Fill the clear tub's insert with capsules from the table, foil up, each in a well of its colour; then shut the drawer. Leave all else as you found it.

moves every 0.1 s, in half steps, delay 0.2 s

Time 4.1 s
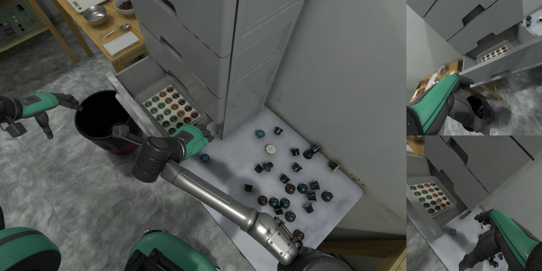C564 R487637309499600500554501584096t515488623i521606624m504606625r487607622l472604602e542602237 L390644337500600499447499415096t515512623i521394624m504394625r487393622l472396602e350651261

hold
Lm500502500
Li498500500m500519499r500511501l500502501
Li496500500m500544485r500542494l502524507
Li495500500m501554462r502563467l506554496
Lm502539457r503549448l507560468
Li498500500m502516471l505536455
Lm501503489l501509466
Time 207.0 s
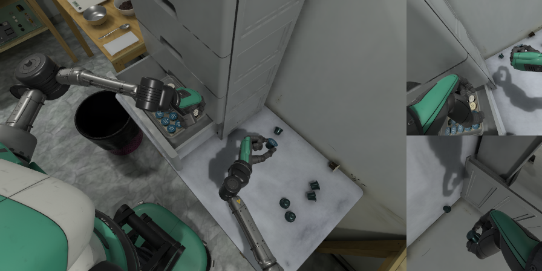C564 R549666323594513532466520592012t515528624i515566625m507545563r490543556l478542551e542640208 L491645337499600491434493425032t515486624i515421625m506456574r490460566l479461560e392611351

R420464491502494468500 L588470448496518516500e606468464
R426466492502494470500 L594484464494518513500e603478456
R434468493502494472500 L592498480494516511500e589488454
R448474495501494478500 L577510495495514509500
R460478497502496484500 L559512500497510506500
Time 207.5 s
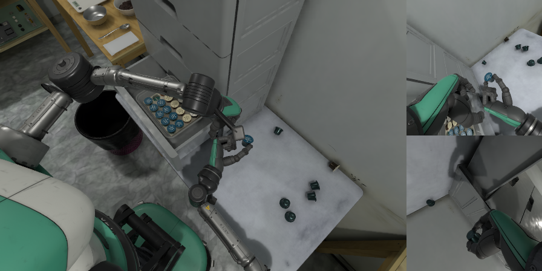C564 R529656321592486538467528590012t515528624i515566625m507545563r490543556l478542551e539645212 L513637323483598488425479437032t515486624i515421625m506456574r490460566l479461560e421603343

R474486498501498490500 L536508503498506502500
R486494500 L516504504
R496498499500500498500
hold
hold
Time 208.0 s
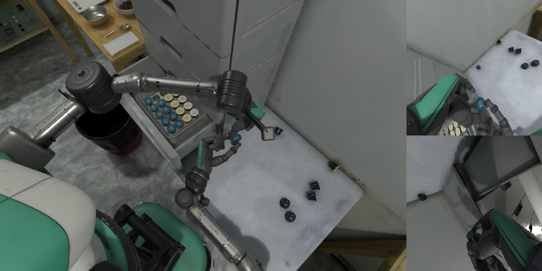C564 R521651321588476540467531589012t515528624i515566625m507545563r490543556l478542551e538647216 L524639323477596486422473443032t515486624i515421625m506456574r490460566l479461560e434602335

hold
L494518499t500499500
L488536496t500494500i500505500l500500499
L488540498500500498500t500497500i500502500l501500500
L490532499t500496500i500503500
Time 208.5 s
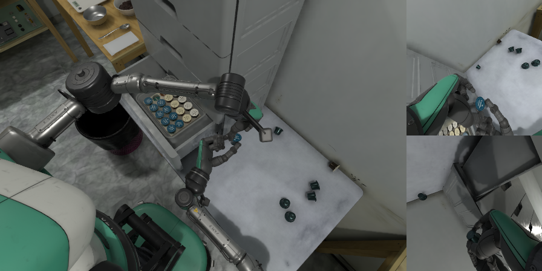C564 R521651320588476540468531590012t515528624i515566625m507545563r490543556l478542551e538647216 L523642323478596486422474443031t515485624i515421625m506456574r490460566l479461560e433603336

L492522497t501492499i501507499m500500498r500499498l500500498
L496512497t500496500i500505500m500500501r500499500l499500500
L498506500t500493500i500508500m500500501r500500501l500500501
Rt501507498i501493498 Lt500494501i500507501
Rt500502499i500498499 Lt500497499i500504499m500500499r499500500l501500500
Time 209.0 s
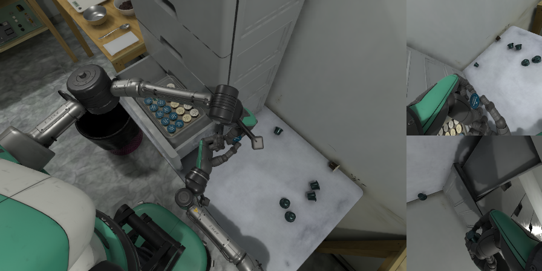C564 R521651320588476540468531590012t515528624i515566625m507545563r490543556l478542551e538647216 L521648322478597487422475443019t515477624i516429625m506456574r490459565l478461559e431608338

Rt500499500i500501500 Lt500494499i500507498m500500497r500500497l500500497
Rt500499500i500501500 Lt501491497i501510497l501500497
Rt500498500i500502500 Li501509498m500500497r500500497
Rt500498500i500502500 Lt500490498i501510498m500500497r500500497l501499497
Rt500496500i500505500m500499502r500499501l500499501 Lm500500497
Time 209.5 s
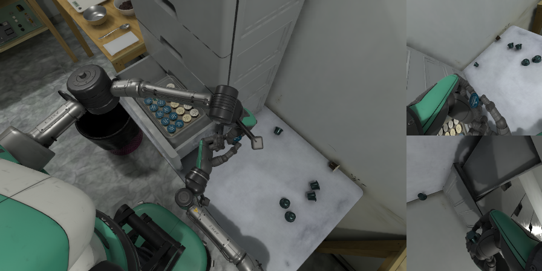C564 R521651320588476540468531590015t514526624i515567625m507545563r490543556l478542551e538647216 L521648323478597487422475443013t515473624i515433625m506456571r490460563l479461557e431608338

Rm500499505r500499502 Lm500500497r500500497l500500498
Rm500498507r500498506l500499504 Lt501490498m500500497r500500497l500500498
Rt501498500m500499507r500499504l500499503
Rm499500506l501499506 Lm500500497r500499498l500499498
Rr500498503
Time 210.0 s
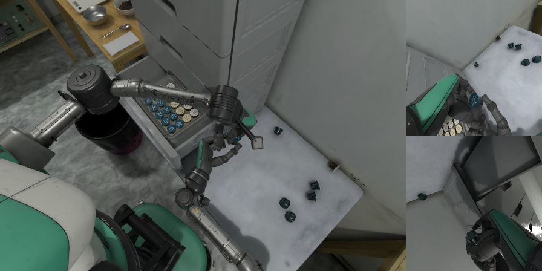C564 R521651320588476540468531590021t514522624i515573625m507543569r490541560l478540553e538647216 L521648323478597487422475443013t515473624i515433625m506456567r490460559l479460553e431608338

Rt500500501r500498503l501499504
Rr500499503l500500502 Lm500499498r499499499l500499499
R498500500m500500501l500500501 L500498500
R492502497r500501501e501496504 L502492500
R485504492r500501501 L504484503r500499499
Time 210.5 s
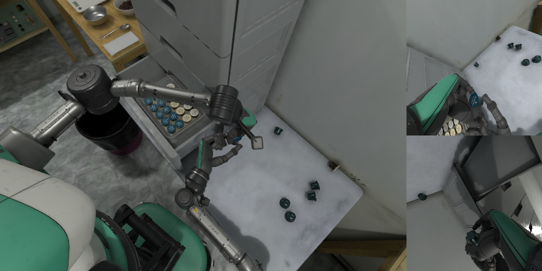C564 R521651320588476540468531590022t515521625i515573625m506543573r490539564l479539559e538647216 L521648323478597487422475443013t515473624i515433625m506455563r490459557l478459552e431608338

R475504489r500501501 L505472505
R474508486t500497500i500502500 L499468504500498500500
R505516491497502508500 L472488500504492501500
R545524496494506515500 L437516501508488501500e455500530
R573530500493508521500 L414534508512484502500
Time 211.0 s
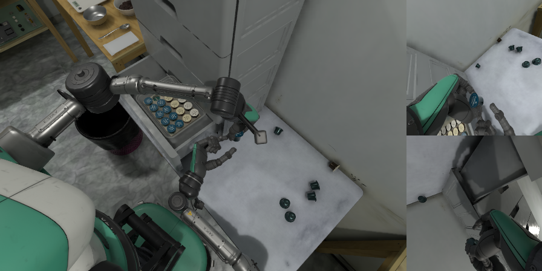C564 R516653318589477540467531589024t515520625i515574625m506543574r490540566l479539559e537649217 L521643323479597487423475442013t515473624i515433625m506455563r490458556l478458551e431605337

R585532500493508523500 L403538519512480504500
R595532499492508525500 L401544531509480505500t498496499r500499500
R593536501492508527500 L410542550509480505500t500496499i501506498
R591536500492508527500 L419542563509482507500t499506502i499495502m500501512r500502510l501503508e426510524
R591534500492508527500 L423542572507482507500t500506502i499495502e429508518
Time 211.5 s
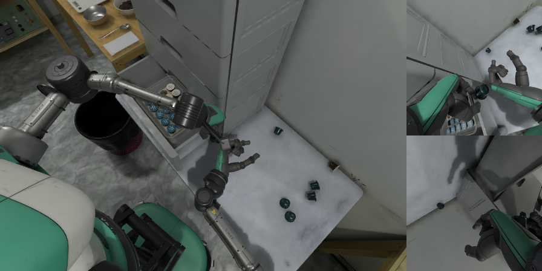C564 R537663317594498535467530590026t515518625i515575625m506543574r490540566l479539559e540643208 L498652329479597493434480428000t515464622i516443623m506455562r490457556l478458551e415608346

R563524499495506520500 L448528551505486505500t500500501i500500501m500500507r500501506l500501505
R524510499 L479512521t500501501i500499501m500500502r500500502l500500502
Lt500496499i500503499r500500499l500499500
L500498498t500502501i500498501m500500501r500500501l500500501
hold
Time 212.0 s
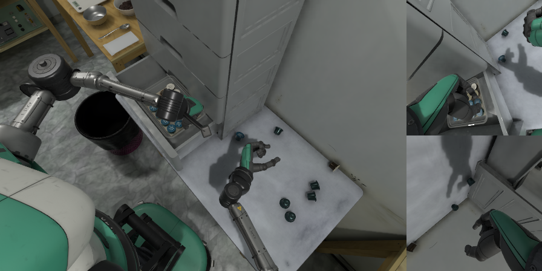C564 R553670317594514530467528590026t515518625i515575625m506543574r490540566l479539559e542638204 L485659341476597495443482420004t515467624i516440625m507457573r490460565l479461559e401611350

Lt500502501
Li499500500
hold
hold
hold
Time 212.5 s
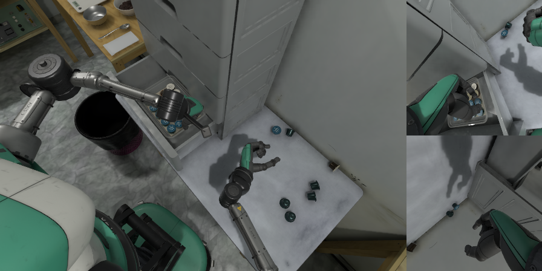C564 R553669317594514530467528590026t515518625i515575625m506543574r490540566l479539559e542638204 L485659341476597495443482420006t515468625i515438626m507456574r490460566l478461560e401611350

hold
hold
hold
hold
hold
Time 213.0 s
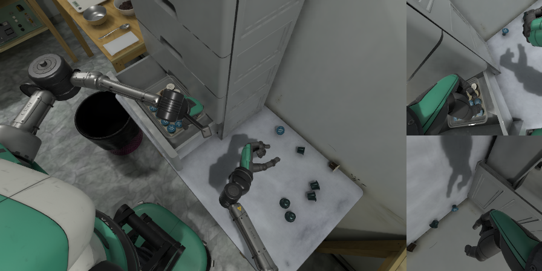C564 R553669317594514530467528590026t515518625i515575625m506543574r490540566l479539559e542638204 L485659341476597495443482420006t515468625i515438626m507456574r490460566l478461560e401610350

hold
hold
hold
hold
hold
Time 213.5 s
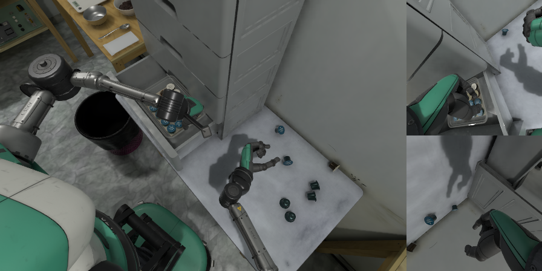C564 R553669317594514530467528590026t515518625i515575625m506543574r490540566l479539559e542638204 L485659341476597495443482420006t515468625i515438626m507456574r490460566l478461560e401610350

hold
hold
R524508499499502506500 L508498483502506498500
R549518499496504514500 L521498463504514499500
R571528500493506521500 L532502446506522497500
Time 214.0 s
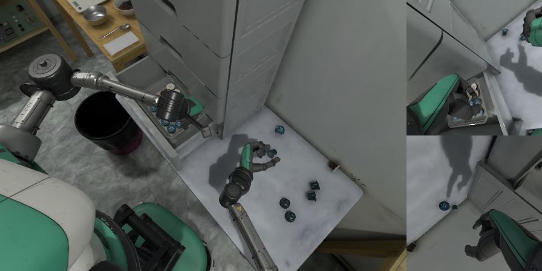C564 R553670317594515530467528590026t515518625i515575625m506543574r490540566l479539559e542638204 L485659341476597496443482420006t515468625i515438626m507456574r490460566l478461560e401610350

R585534500492508525500 L537512436506526497500
R593536499492508527500 L535532438508530497500
R595538499492508527500 L528550443509530495500
R597538501492508527500 L521566452509530495500e517522492
R595538501492508527500 L516576460507532495500e511524493
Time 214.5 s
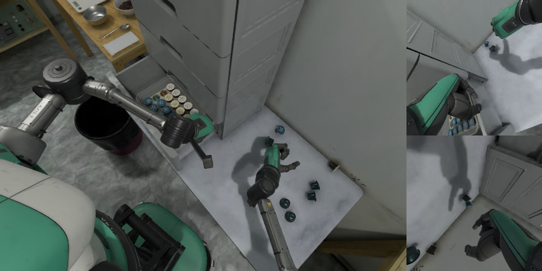C564 R572678316592533523468527591026t515518625i515575625m506543574r490540566l479539559e544635203 L493662328478597506428488432006t515468625i515438626m507456574r490460566l478461560e409612348

R595538499492508527500 L513580465507532495500
R595540499492508527500 L511582467507530493500
R589534500494508525500 L508574471507526493500
R577530500495506524500 L508566475507524495500
R561522498495506520500 L507552481505520497500e507518493
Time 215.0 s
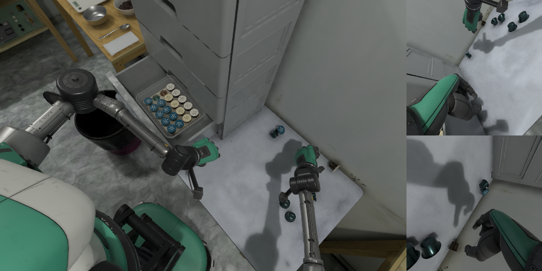C564 R600691316580558511469525592026t515518625i515575625m506543574r490540566l479539559e545632211 L498684317487597519410496457006t515468625i515438626m507456574r490460566l478461560e413620346

R547516498496504514500 L504538484505514497500
R524510499 L501520492
R508502501500500502500 L499508496500502500500
hold
hold
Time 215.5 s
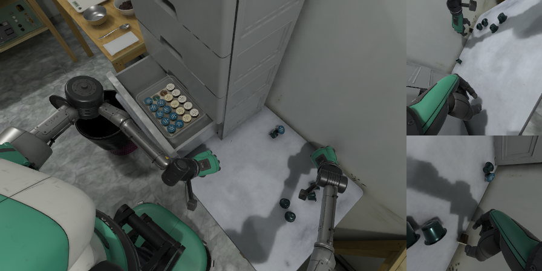C564 R612696315573568507469524592026t515518625i515575625m506543574r490540566l479539559e545631223 L500695313492597525405500469006t515468625i515438626m507456574r490460566l478461560e414625344

hold
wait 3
R498498498
hold
hold
hold
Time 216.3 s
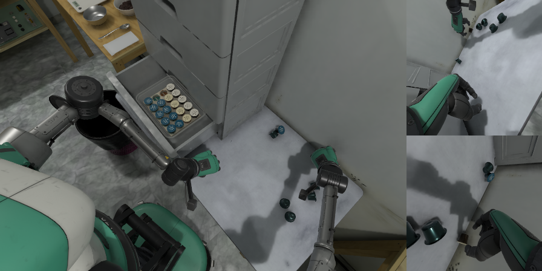C564 R612696315573568507469524592026t515518625i515575625m506543574r490540566l479539559e545631223 L499695313492597524405500469006t515468625i515438626m507456574r490460566l478461560e414625344

R500500500 L500512500
L500524500
L500526500
L500520500
L500516498
L500510498t500501500i500498500
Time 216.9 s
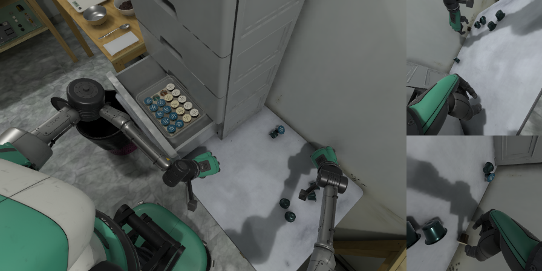C564 R612696315573568507469524592026t515518625i515575625m506543574r490540566l479539559e545631223 L499699313491597525405500469006t515468625i515438626m507456574r490460566l478461560e414627344

L500504500t500507500i500493500
Lt500512500i500487500
Lt500516500i500484500
Lt500514500i500487500
hold
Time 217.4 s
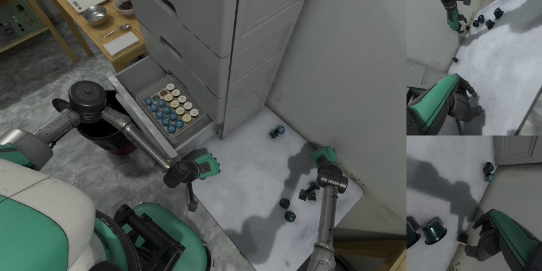C564 R612696315573568507469524592026t515518625i515575625m506543574r490540566l479539559e545631223 L500701313492597525405500469012t515472625i515434626m507456574r490460566l478461560e415629343

hold
hold
hold
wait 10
L500494500
L500486500
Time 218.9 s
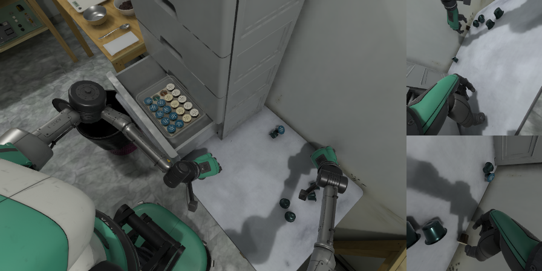C564 R612696315573568507469524592026t515518625i515575625m506543574r490540566l479539559e545631223 L500701313492597525405500469036t515489625i515419626m507456574r490460566l478461560e414629343

L498468500
L498452500e497472510
L500440500e499464510
L500438500
L500460500
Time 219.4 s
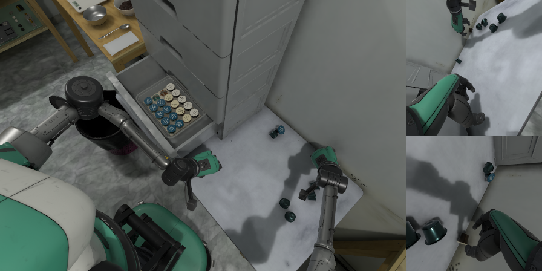C564 R612696315573568507469524592026t515518625i515575625m506543574r490540566l479539559e545631223 L499693313492597525405500469036t515489625i515419626m507456574r490460566l478461560e414626344

L500484500
L500496500500500500500
hold
hold
hold
hold
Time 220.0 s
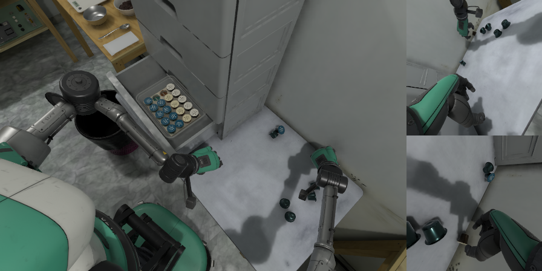C564 R612696315573568507469524592026t515518625i515575625m506543574r490540566l479539559e545631223 L499686313492597525405500469036t515489625i515419626m507456574r490460566l478461560e414621346

hold
L500500498
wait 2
L500500500
hold
R506506501 L500492500t500497500i500502500
R520518503 L502478502502500502500t500493499i500506499m500500499r500500499l501500499
R530526504 L503464505503500505500t500498500i500501500m499500500r500501500l501500500
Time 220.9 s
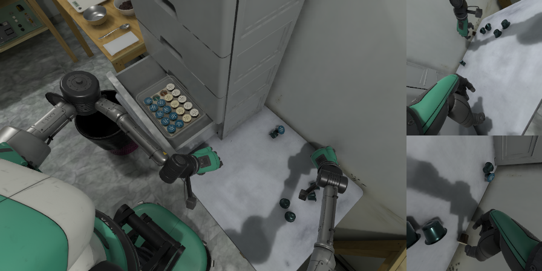C564 R612696315573568507469524592026t515518625i515575625m506543574r490540566l479539559e545631223 L500686313492597524405500469036t515488625i515419626m507456574r490460566l478461560e414621345

R532528504 L505456505505500507500i500499500r500501500
R525522506500500500500 L505446505505500509500m500500501r500500501e516466498
R518516502 L505438505505500509500e516460498
R510510501t500507500i500495500 L507434507507500509500e517460496
Rt500513499i499490500 L507432507507498509500e517462494
